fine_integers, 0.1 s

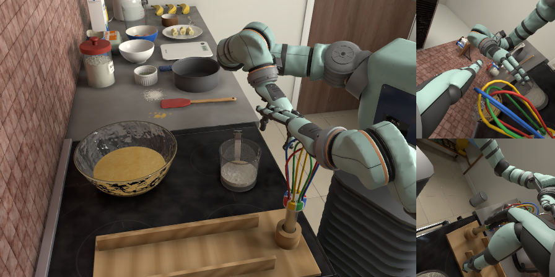R 414 -153 195, 12 5 -99, 10 99 6, 74, tips 13 -4 104, 18 83 106, 3 82 105. L 496 -58 248, -4 -47 -88, 7 88 -47, 26, tips 47 -87 63, 23 -122 80, 3 -130 85. Base. Camera 927 267 657, -49 -64 -59, -79 61 0
41423,-15348,19461,1545,30226,836,7401,1303,-396,10442,1768,8300,10560,329,8231,10503,49568,-5777,24839,-1282,-30215,7540,2624,4719,-8701,6264,2272,-12202,7986,323,-12969,8507,0,0,0

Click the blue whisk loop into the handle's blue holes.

41491,-15381,19418,1544,30234,849,7403,1316,-394,10445,1763,8294,10562,332,8253,10502,49419,-6085,24976,-2553,-29850,7544,2643,4649,-8697,6264,2246,-12202,8056,322,-13086,8411,11,3,0
